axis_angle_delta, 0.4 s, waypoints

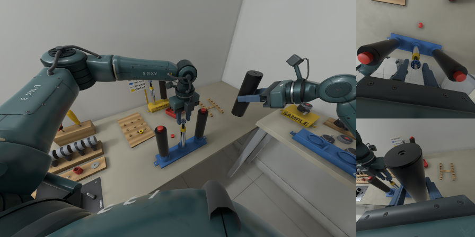R 542 -122 357, 46 73 -51, 84 -54 0, 49. L 475 96 241, -1 0 -100, 72 -69 -1, 36. Base. Head 15 43. Camera 109 21 600, 70 19 -69, 26 -97 0

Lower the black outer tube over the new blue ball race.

right position: 0.0 0.0 0.1; rotation: 0.73 -0.68 -0.01 0.1; gripper: 3.9
left position: 0.3 0.3 2.0; rotation: 0.02 0.05 1.00 0.5
base: 0.0 0.0 0.0
head: -0.2 0.0
